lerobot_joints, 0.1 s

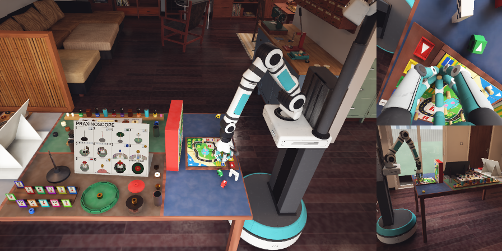R joints -19 32 129 1 18 38, 432 134 812, 1 1 -100, 94 -33 1, 12, tips 0 -14 146, 13 -4 147, 8 11 147, -8 12 146, -13 -4 146. Torso joints 689. Base. Camera 680 1213 1880, -3 -80 -60, -100 2 2
{"j1.pos": -19.4, "j2.pos": 32.3, "j3.pos": 128.6, "j4.pos": 1.2, "j5.pos": 18.1, "j6.pos": 37.7, "grip.pos": 8, "thumb_x.pos": 0.0, "thumb_y.pos": -14.5, "thumb_z.pos": 146.4, "index_x.pos": 13.4, "index_y.pos": -4.1, "index_z.pos": 146.7, "middle_x.pos": 8.2, "middle_y.pos": 11.2, "middle_z.pos": 146.8, "ring_x.pos": -8.4, "ring_y.pos": 11.6, "ring_z.pos": 146.2, "little_x.pos": -13.4, "little_y.pos": -4.3, "little_z.pos": 146.5, "t1.pos": 689.2, "forward.pos": 0.0, "left.pos": 0.0, "turn_left.pos": 0.0}

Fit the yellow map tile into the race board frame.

{"j1.pos": -19.4, "j2.pos": 32.4, "j3.pos": 128.6, "j4.pos": 1.3, "j5.pos": 18.1, "j6.pos": 37.7, "grip.pos": 12, "thumb_x.pos": 0.0, "thumb_y.pos": -17.2, "thumb_z.pos": 146.2, "index_x.pos": 16.5, "index_y.pos": -4.9, "index_z.pos": 146.5, "middle_x.pos": 10.6, "middle_y.pos": 14.7, "middle_z.pos": 147.2, "ring_x.pos": -9.8, "ring_y.pos": 13.8, "ring_z.pos": 146.1, "little_x.pos": -16.9, "little_y.pos": -6.1, "little_z.pos": 146.9, "t1.pos": 689.2, "forward.pos": 0.0, "left.pos": 0.0, "turn_left.pos": 0.0}
